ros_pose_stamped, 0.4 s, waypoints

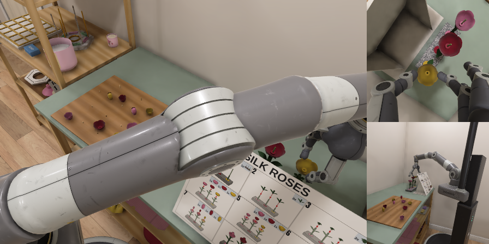R 743 -84 199, -17 12 -98, 51 86 2, 47, tips 0 -37 176, 30 94 176, 0 34 178, -30 96 176. Camera 268 -271 764, 31 60 -74, 91 -42 3
pose: {position: {x: 0.7433, y: -0.0840, z: 0.1992}, orientation: {x: -0.260, y: -0.960, z: -0.037, w: 0.099}}
gripper: {position: 0.0473}
thumb: {thumb_x: 0.0000, thumb_y: -0.0369, thumb_z: 0.1757}
index: {index_x: 0.0303, index_y: 0.0942, index_z: 0.1762}
middle: {middle_x: 0.0000, middle_y: 0.0337, middle_z: 0.1780}
ring: {ring_x: -0.0303, ring_y: 0.0959, ring_z: 0.1761}

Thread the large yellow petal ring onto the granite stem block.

pose: {position: {x: 0.7436, y: -0.0840, z: 0.1877}, orientation: {x: -0.260, y: -0.960, z: -0.037, w: 0.099}}
gripper: {position: 0.0329}
thumb: {thumb_x: 0.0000, thumb_y: -0.0287, thumb_z: 0.1742}
index: {index_x: 0.0303, index_y: 0.0951, index_z: 0.1764}
middle: {middle_x: 0.0000, middle_y: 0.0215, middle_z: 0.1755}
ring: {ring_x: -0.0303, ring_y: 0.0959, ring_z: 0.1762}
